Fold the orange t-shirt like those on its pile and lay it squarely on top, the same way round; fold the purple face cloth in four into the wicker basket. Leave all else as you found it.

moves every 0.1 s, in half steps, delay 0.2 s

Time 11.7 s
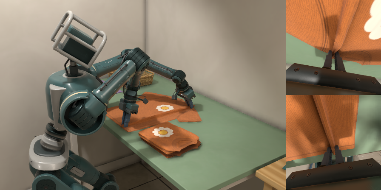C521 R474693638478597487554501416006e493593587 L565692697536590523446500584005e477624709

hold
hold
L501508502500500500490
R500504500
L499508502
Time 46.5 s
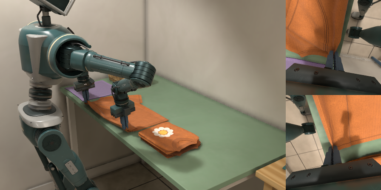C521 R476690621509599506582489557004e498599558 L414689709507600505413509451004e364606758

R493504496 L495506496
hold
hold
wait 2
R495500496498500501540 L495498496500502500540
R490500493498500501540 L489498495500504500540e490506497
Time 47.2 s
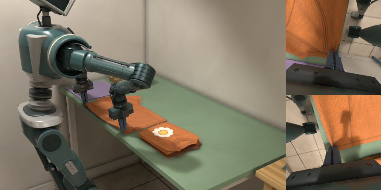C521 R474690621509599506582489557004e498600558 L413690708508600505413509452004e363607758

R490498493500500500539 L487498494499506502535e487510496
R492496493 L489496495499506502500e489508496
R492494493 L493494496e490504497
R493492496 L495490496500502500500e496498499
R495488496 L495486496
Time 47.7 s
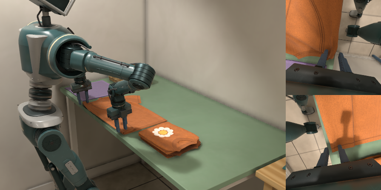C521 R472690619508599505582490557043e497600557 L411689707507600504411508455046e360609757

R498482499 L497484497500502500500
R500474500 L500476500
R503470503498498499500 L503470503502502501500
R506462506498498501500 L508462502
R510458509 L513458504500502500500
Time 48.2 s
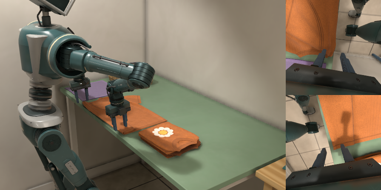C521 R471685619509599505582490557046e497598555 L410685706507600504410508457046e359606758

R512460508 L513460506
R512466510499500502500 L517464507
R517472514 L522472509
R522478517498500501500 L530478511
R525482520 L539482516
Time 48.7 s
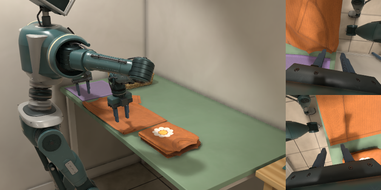C521 R474674621507600504581492557046e497592554 L414674708507600505410508458046e360602759

R532482526 L547482518
R535482528499500502500e509482519 L554484521499498502500e537486503
R539486531 L560486523
R541488531499500502500 L563488526499498502500
R541490531 L563490526499498502500
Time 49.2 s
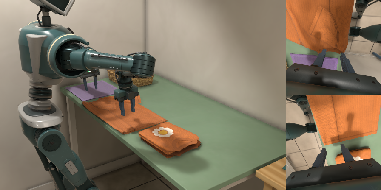C521 R482669628506600503582494558046e499589559 L426669712506600504410507457046e369599759

R539494529499500502500 L558494522498498501500
R537496528 L556496521498496501500
R535498528498500501500 L554498521
R534502525 L553500518500498500500e540494493
R532504525499500502500e506496523 L549504517499498502500
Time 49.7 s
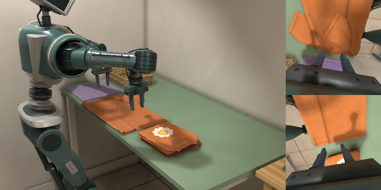C521 R493667636504600502582496558046e501588565 L443667719504600502411504455046e380600758

R532504525499500502500 L549504517499496502500
R534506525 L549506517499496502500
R532510525498500501500 L548510515499496502500
R532512525 L550510515499496502500
R533512523499500502500 L550512515498496501500
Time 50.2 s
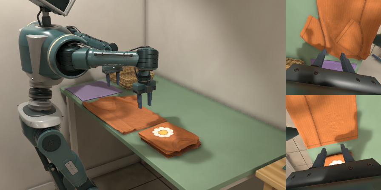C521 R503669643502600500582498558046e503588573 L458669724501600501412502452046e390600755

R533514523499502504500 L548516515498496501500
R529516521 L544516513499496502500
R519510514 L527510508
L510502503
R500500500
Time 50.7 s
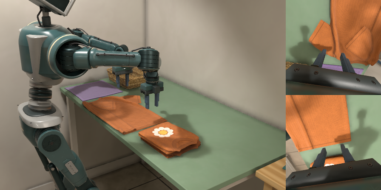C521 R511672649500600499582501557046e504591580 L469672727499600500414499449046e400603750

L500500500
hold
hold
R508508507 L516508509
R519516512 L533516516501498498500
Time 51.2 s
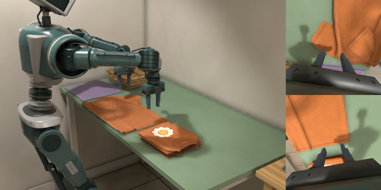C521 R511672649500600499582500557046e504591580 L470672727499600500414500449046e400603750

R523520513 L538522518
R521520513500502500500 L535522517500498500500e529504482
R517522512 L531522516
R516524509 L529522515501498498500
R514524509 L523524513
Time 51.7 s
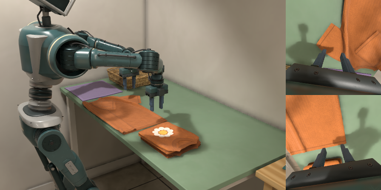C521 R517678652500600499583501556046e504594585 L479678732500600500415500447046e407605746

R512524508 L520524510
R511524505 L517526507502498501500
R507526504 L513526506
R505528504 L511526505
R505530504 L509528505
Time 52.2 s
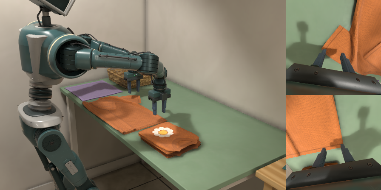C521 R520684654500600499583501556046e503598588 L484684734500600500416500446046e412609741

R506530502 L508530502
R504528501 L506530502
R502518501 L504518501
hold
R500500500 L500500500
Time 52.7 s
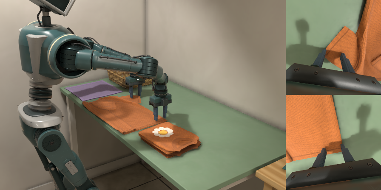C521 R521692654500600499583501556046e502603591 L485692735500600500416500446046e414613737

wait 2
R500502500 L500502500
R500504500 L500504500
R500506500 L500506500
R500508500 L500506500
R500508500 L500506500
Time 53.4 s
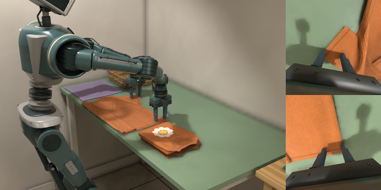C521 R521692654500600499583500556046e502603591 L485692735500600500416500446046e414613737

R500508500 L500508500
R500508500 L500508500
R500508500 L500508500
hold
hold
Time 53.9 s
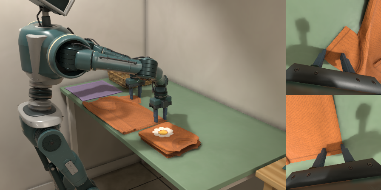C521 R521694654500600499583500556046e502604591 L485693735500600500416500446046e415614737

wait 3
R500508500500500500490 L500510500500498500490
R500508500500500500490 L500508500500498500490
R500508500500500500490 L500508500500500500490
R498506499500500500490 L500508500500500500490
R498508499500500500490 L498508499500500500490
R501508498500500500490 L498508501500500500490
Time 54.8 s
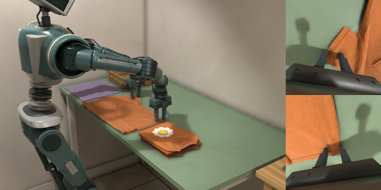C521 R521694654500600500583500556032e502604591 L486693735500600500416500446031e415614737

R502506499499500502490 L498508501500500500490
R502508499499500502491 L500508500499500502491
R500508500500500500492 L500508500499500502492
hold
L498510499500500500495
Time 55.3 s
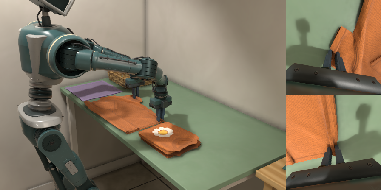C521 R521694654500600500583500556008e502604591 L486693735500600500416500445007e415614736

hold
L498508499
hold
hold
hold
R501506498
hold
R500508500
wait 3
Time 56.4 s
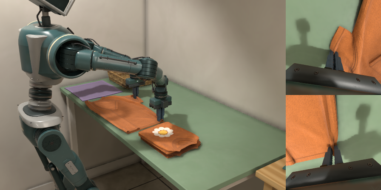C521 R521694654500600500583500556008e502604591 L486693735501600500416501446003e414614737

hold
L498510499
hold
hold
L498508501
hold
hold
hold
L498510499
hold
hold
L498508499
hold
hold
hold
hold
hold
hold
L498510499
hold
hold
L498508499
hold
hold
hold
hold
L498510499
hold
hold
L498508499
hold
hold
hold
hold
hold
L498510499
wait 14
R502502501
hold
R502502501500500500495
R500502500
hold
R502502501
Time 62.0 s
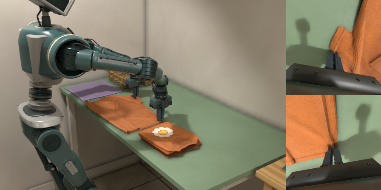C521 R521693654500600500583500556004e502604591 L486693735501600500416501445003e414614737

hold
hold
hold
R500502500500500500510
hold
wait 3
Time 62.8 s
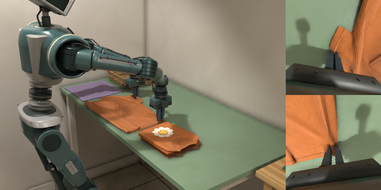C521 R521693654500600500583500556013e502604591 L486693735501600500416501445003e414614737

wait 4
R501504502
hold
hold
hold
R500502500500500500493
R500502500500500500493
hold
hold
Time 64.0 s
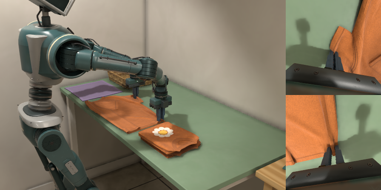C521 R521693654500600500583500556005e502604591 L486693735501600500416501445003e414614737

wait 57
R502500501 L501502502500500500500
R502498501501502496500 L507494504501502496500
R502494501 L510488507504502495500
R504492501503500497500 L512486508504500495500
R506494502504500495500 L514490509504500493500
R506496502504502495500 L516494509504500493500
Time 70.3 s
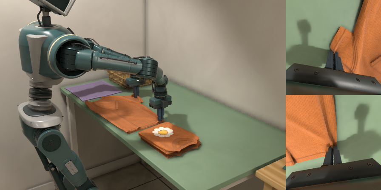C521 R521692655502600501583498556004e502603590 L487691736503600502416504446003e414613737

R505496504504502495500 L515496511504500493500
R507498504 L516496509505500491500
R509498505503500497500 L518496510507500492500
R508498507504500495500 L517496512507500492500
R510498507504502493500 L521496513507500490500
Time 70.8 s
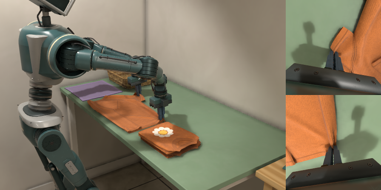C521 R523692655506600504583493555004e503602589 L491690738510599506416512447003e415613737

R510500507504502495500 L521498513507500490500
R512500508504500495500 L521498513505500489500
R512500508504500495500 L523500513506500487500
R512500508504500495500 L525500514508500488500
R512500508504500495500 L523500513508500488500
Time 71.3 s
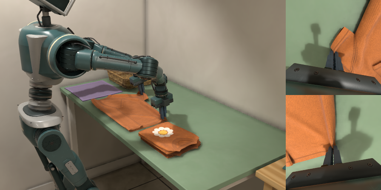C521 R526691657512599508583486554004e503602589 L498689742521597513418524448003e415613737

R509500505 L514500509
L505500504
hold
hold
hold
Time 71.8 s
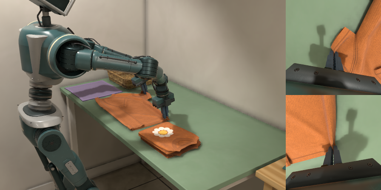C521 R528691659514599509583483554004e502602590 L501689744526595516420530449003e416613736

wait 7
R500498500 L500496500
R498494499501500498500 L494482498
R498490499501500496500 L489464495499500502500e494474519
R498490499501500496500 L486458491
R499492498503500497500 L484460491499498504500
R497492497503500497500 L481464488
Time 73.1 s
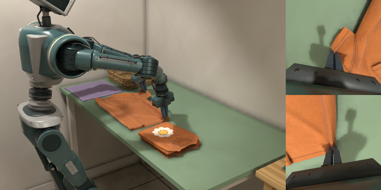C521 R528689658516598510582481553004e503601589 L499683743525596516420530448003e414609740

R497492497 L479466487
R494490498501500496500 L476468484
R495490496503500497500 L476470484
R493492496503500497500 L470470480
R493492496504500495500 L465472477
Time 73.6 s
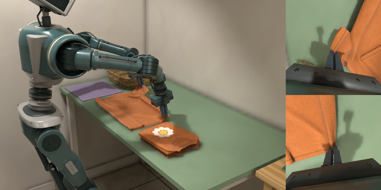C521 R527687658519597512582477553004e503600586 L493673739524596516420528448003e408604745

R491492495504500495500 L461474476
R489494495504500495500 L461478476e476482518
R489496495504500495500 L461484476
R491496495504500495500 L461492476
R491498495504500495500 L463500476
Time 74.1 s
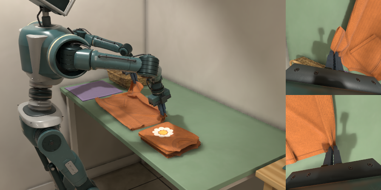C521 R524685657523596515581472552004e503598582 L484667733524596516420529448003e401600750

R489500495504500495500 L463506476501500498500
R488502492504500493500 L461512476501500496500
R488502492504500493500 L460516475502500494500
R490502493504500493500 L460518475504500493500e477508508
R490502493504500493500 L463520476504500493500e479508506
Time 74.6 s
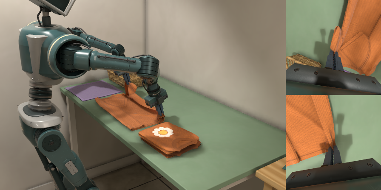C521 R521685655529594519579466551004e503599578 L473668727526595517420531448003e394602753

R490504493504500493500 L467522477504500493500e482510505
R489504495504500493500 L470524480504500495500e480524502
R491502495504500495500 L474524484504502495500e477536499
R493502496504500495500 L477524485504502493500e476542497
R493504496504500495500 L479524485504500493500e476542495
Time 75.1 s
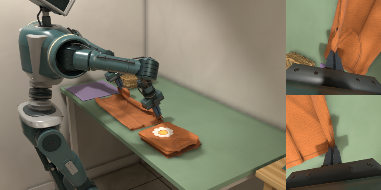C521 R518686653535591523576458549004e502600575 L463675721532592521422538450003e388607754

R491506495504500495500 L479526487504498495500e479540494
R492508498504500493500 L481528488504500495500e478542491
R495508496504502493500 L484530491504500493500e476544489
R493508496504500495500 L486532491504500493500e477544487
R494506498504500495500e501502498 L488530492504500495500e479538487
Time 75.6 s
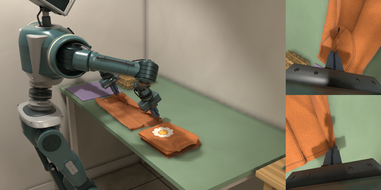C521 R517687652540588526574452548004e502602573 L458681718537590524424544451003e382619752

R498504499 L493520496e486522491
hold
hold
hold
hold
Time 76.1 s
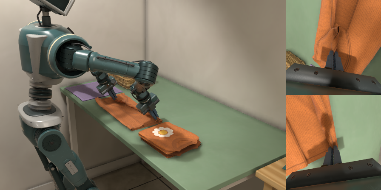C521 R516688652543586527573449547004e501603573 L456687716539588526426547452003e379624750

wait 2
R497498497499500502540 L497498497499502502540
R494498494496500505540 L494498494499506504540e494506498
R490498493496500507536 L490498493498506506538e493510496
R488498492496498507500 L488500492498506508500e495510496
R486500490493498508500 L486500490496506511500e497508497
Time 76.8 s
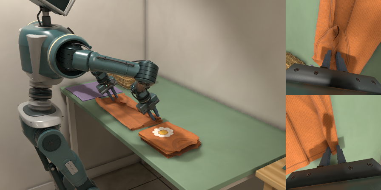C521 R514688650539588525574453548033e502602573 L455686715537590524423544455030e378625750

R482500490492500512500 L483502488496508513500e495508496
R480500490491500514500 L481502488496508513500e495506496
R477502485490500514500 L477502487493508515500e497506497
R477502485490500514500 L477500485493508515500e500502500
R476502484491500516500 L476502484493506515500e502498501
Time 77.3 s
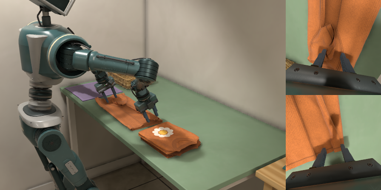C521 R509688647528594518579466551046e502599573 L449687712527595517414531459046e377627749

R476500484491500514500 L476502484493506515500
R476500484492500512500 L476500484494508513500
R474500484493500510500 L476498484495510511500
R474498484493500510500 L476498484497510510500
R474494484493500508500 L474496484497510510500
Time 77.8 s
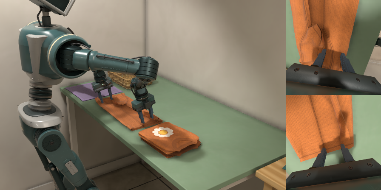C521 R502688643517598511582480553046e502598572 L443687707516598510408519464046e376626750

R476492482496500507500 L474494484497510510500
R479490485496500507500 L481490486498510508500
R485486489496500507500 L485488487496512507500
R492480493496500507500 L490482491496514507500
R495474496494500506500 L495474494498516508500
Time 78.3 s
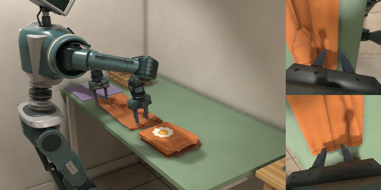C521 R496686639511599507583487554046e502597570 L437684703510599506404511473046e376625750

R495462496494500506500 L500464492498518508500
R497450497496500507500 L501456490498518506500
R499442498496500507500 L501448490498520506500e523474507
R501442498496500505500 L502446492498520506500e525472506
R500464500 L503466497499514504500
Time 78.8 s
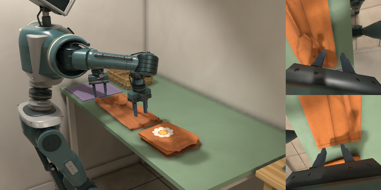C521 R495672638504600503584496554046e502591568 L437672701504600502400504491046e380621752

R500488500
L500500500
hold
hold
B501496500
B504489501
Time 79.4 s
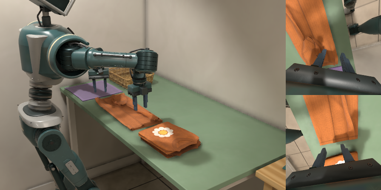C521 R495669638503600502584496554046e502589567 L437669700503600502400503496046e382618752

B507482501
B509476502
B510471502
B511469502
B512468502
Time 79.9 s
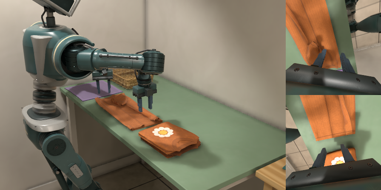C521 R505669631503600502584496555046e511589561 L447669693503600502400503495046e390618745

B511469502
B510472502
B508478502
B506484501
B503491500
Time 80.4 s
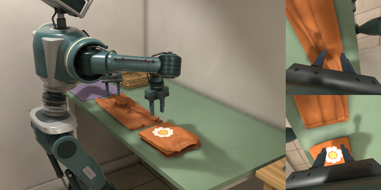C521 R517669622503600502583496555046e524589552 L459669684503600502400503494046e403618735

hold
hold
hold
hold
hold
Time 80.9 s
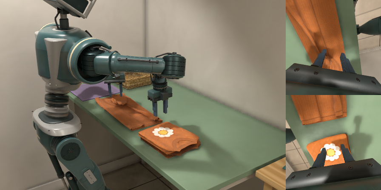C521 R519669621503600502583496555046e526589550 L460669683503600502400503494046e404618734

R505500510499514502491 L507500483500512500491
R513500521499528502500 L515500465500522500500
R516502524499534502500 L519500460502526501500
R514502523499534502500 L517502459502526501500
R511500524499532502500 L516502461500524500500
